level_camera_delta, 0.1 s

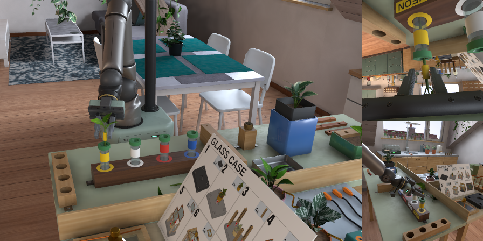R -221 545 1099, 1 50 -87, 100 0 1, 30. Camera 711, 2 41 91, 100 -4 0

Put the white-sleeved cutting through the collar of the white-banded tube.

R500492522500500500500
